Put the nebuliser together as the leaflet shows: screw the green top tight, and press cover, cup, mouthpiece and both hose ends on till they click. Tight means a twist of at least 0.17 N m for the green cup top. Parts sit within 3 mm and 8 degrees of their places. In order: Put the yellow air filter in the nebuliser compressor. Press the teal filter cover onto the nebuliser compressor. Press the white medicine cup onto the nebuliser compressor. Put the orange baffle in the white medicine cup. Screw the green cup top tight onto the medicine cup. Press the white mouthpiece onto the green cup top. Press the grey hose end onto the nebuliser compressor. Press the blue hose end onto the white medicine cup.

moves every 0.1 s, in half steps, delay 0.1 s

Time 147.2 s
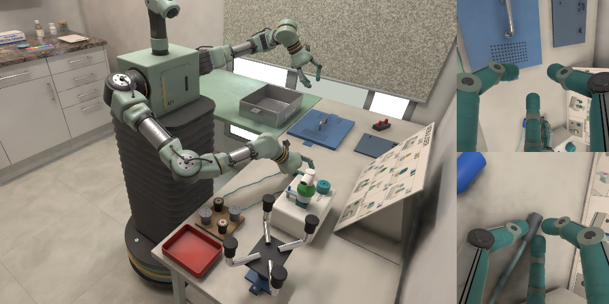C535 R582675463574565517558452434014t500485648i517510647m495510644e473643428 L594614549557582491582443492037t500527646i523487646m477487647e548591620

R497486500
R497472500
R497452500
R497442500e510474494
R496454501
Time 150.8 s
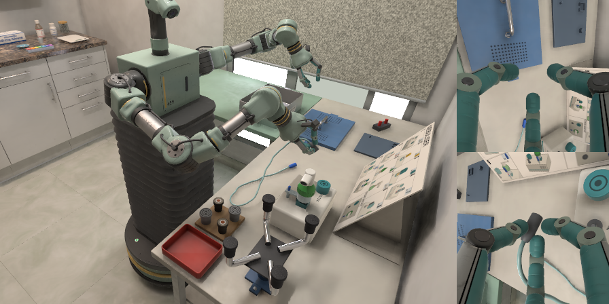C535 R572629444570569517434572480014t500485648i517510647m494509644e472623417 L594614549557582491582443492037t500527646i523487646m477487647e548591620

R488504476550550513500e493506495
R487506475550550513500
R487506475550550513500
R485506476550550513500e492506494
R486508477550550513500
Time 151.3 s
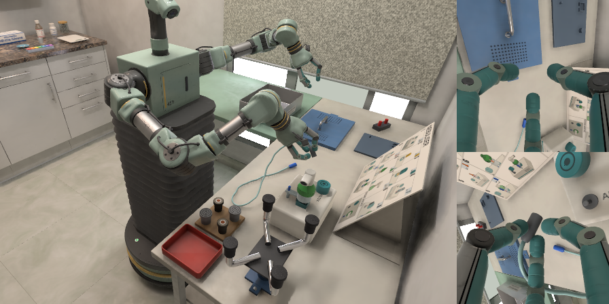C535 R570630439570570517429563531014t500485648i517510647m495509644e470625416 L594614549557582491582443492037t500527646i523487646m477487647e548591620

R486508477548550514500
R488514479550550516500e493510498
R489520478550550516500e490514498
R489532481550550513500e490522498
R492542484547550513500e486528499
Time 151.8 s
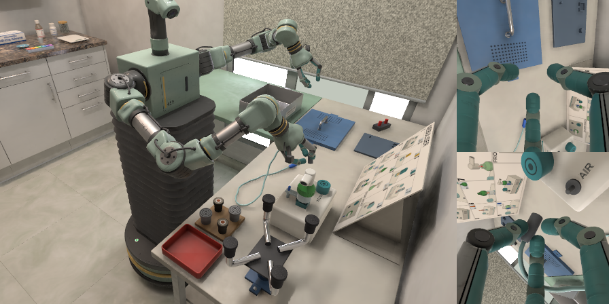C535 R568634434568571517443537573014t500485648i517510647m495509644e467628414 L594614549557582491582443492037t500527646i523487646m477487647e548591620

R493548488540542511500e487530500
R494548492530532508500e491532505
R493540495519520505500
R496530498
hold
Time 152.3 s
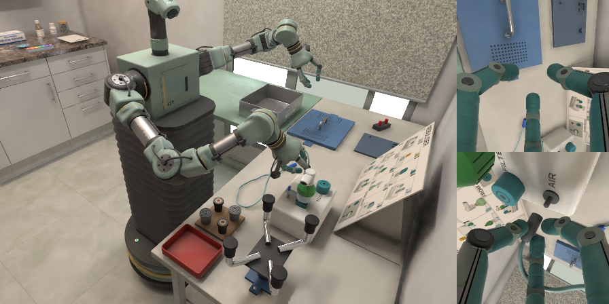C535 R567644432568571517463514592014t500485648i517510647m495509644e465634415 L594614549557582491582443492037t500527646i523487646m477487647e548591620

R497506500
hold
hold
hold
R496498501501500502500
R495500504
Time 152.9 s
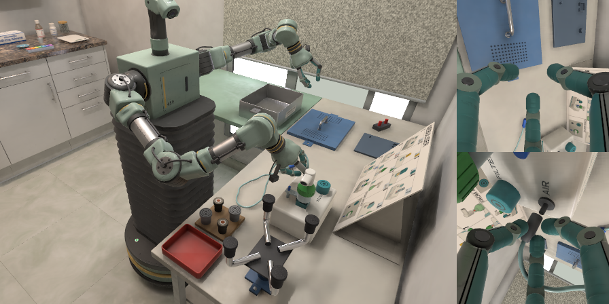C535 R567646432568571517463513592014t500485648i517510647m495509644e464635415 L594614549557582491582443492037t500527646i523487646m477487647e548591620

R495502504
R495506504
R497510503
R497512500
R497514500502500499500
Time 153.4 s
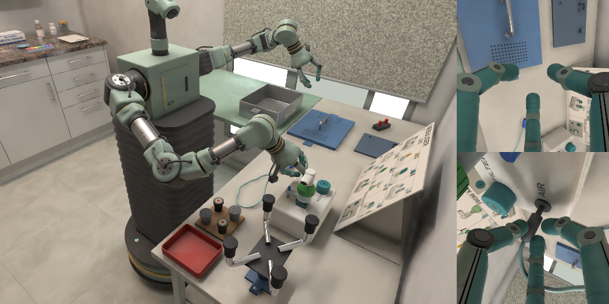C535 R567648433568571518463512592014t500485648i517510647m495509644e464636415 L594614549557582491582443492037t500527646i523487646m477487647e548591620

R497514500
hold
hold
hold
hold
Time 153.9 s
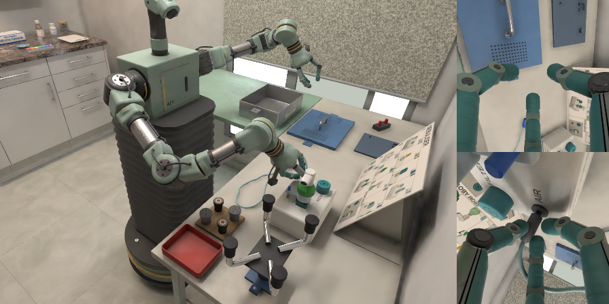C535 R567649433568571518463512592014t500485648i517510647m494509645e464638415 L594614549557582491582443492037t500527646i523487646m477487647e548591620

hold
R497506500
R494510499
R494516499
R494518499
R496522498
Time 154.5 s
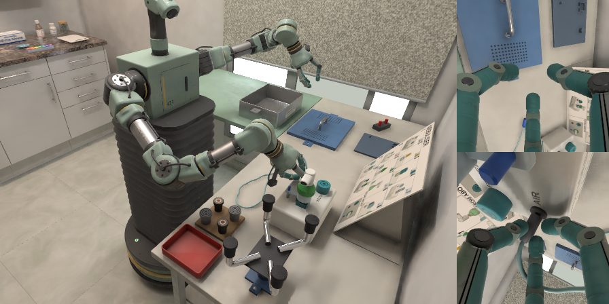C535 R567650433569570518463512592014t500485648i517510647m492508645e463639415 L594614550557582491582443492037t500527646i523487646m477487647e548591620

R496522498
hold
hold
R500504500
R500502500500500503500
